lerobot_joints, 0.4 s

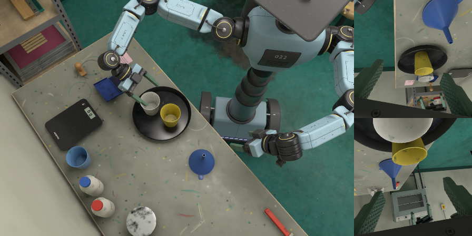R joints 51 110 -60 92 -25 82 -92, 295 -503 202, 27 74 -61, -94 35 1, 88. L joints 101 1 -88 57 -49 80 -86, 460 -130 238, -29 -53 -80, 65 -72 25, 87. Torso joints 296. Camera 811 -337 1298, -36 -4 -93, -12 99 0
{"right_j1.pos": 51.4, "right_j2.pos": 110.0, "right_j3.pos": -60.0, "right_j4.pos": 91.9, "right_j5.pos": -25.3, "right_j6.pos": 82.2, "right_j7.pos": -92.2, "right_grip.pos": 80, "left_j1.pos": 101.3, "left_j2.pos": 0.6, "left_j3.pos": -88.1, "left_j4.pos": 57.1, "left_j5.pos": -48.9, "left_j6.pos": 79.5, "left_j7.pos": -85.9, "left_grip.pos": 79, "t1.pos": 296.5}

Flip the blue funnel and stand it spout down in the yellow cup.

{"right_j1.pos": 51.6, "right_j2.pos": 109.8, "right_j3.pos": -55.5, "right_j4.pos": 91.9, "right_j5.pos": -25.3, "right_j6.pos": 84.1, "right_j7.pos": -87.9, "right_grip.pos": 71, "left_j1.pos": 92.6, "left_j2.pos": 1.7, "left_j3.pos": -86.9, "left_j4.pos": 58.2, "left_j5.pos": -47.2, "left_j6.pos": 67.0, "left_j7.pos": -79.4, "left_grip.pos": 72, "t1.pos": 296.5}
